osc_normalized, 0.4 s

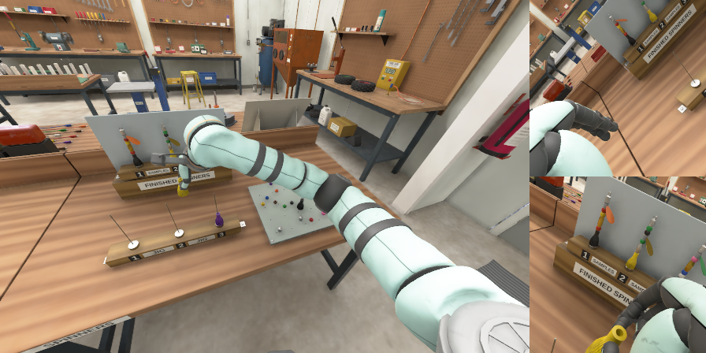R 542 42 232, -3 38 -92, 100 7 -1, 3, tips 15 27 90, 16 48 92, 5 38 53. L 308 402 317, 0 0 -100, -100 0 0, 81, tips 13 10 103, 18 -89 104, 3 -90 105. Base. Head -20 32. Camera 154 -29 549, 71 -29 -63, -34 -94 5

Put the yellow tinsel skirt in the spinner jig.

[0.019, 0.297, -0.068, 0.004, 0.008, 0.099, 1.00, 0.000, 0.000, 0.000, 0.000, 0.000, 0.000, 0.000, 0.000, 0.000, 0.000, 0.000, 0.000, 0.000, 0.000, 0.000, -1.00, 0.000, 0.000, 0.000, 0.000, 0.000, 0.000, 0.000, 0.000, 0.000, 0.000, 0.000, 0.000, 0.000, 0.000]
